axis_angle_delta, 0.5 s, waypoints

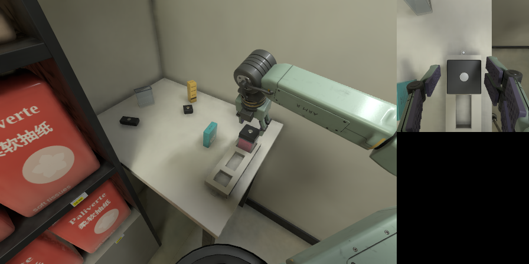R 719 -6 125, 39 -12 -91, -31 -95 0, 65. Base. Head 18 45. Camera 233 26 531, 68 22 -70, 31 -95 0

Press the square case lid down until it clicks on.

position: 0.9 -0.1 0.0; rotation: 0.00 1.00 -0.04 0.1
head: 0.1 -0.1
